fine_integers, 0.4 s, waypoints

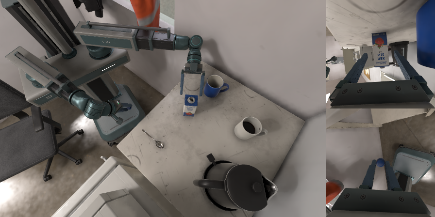R 429 133 847, -21 48 -85, 0 -87 -49, 26. L 596 425 959, 71 -59 -38, 64 77 1, 80. Camera 858 145 1585, -39 18 -90, 53 84 -6
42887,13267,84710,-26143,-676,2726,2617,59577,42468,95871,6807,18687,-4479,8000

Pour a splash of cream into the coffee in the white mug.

42883,13280,84797,-26168,-683,2711,2023,60037,42032,95717,6840,18817,-4466,8000
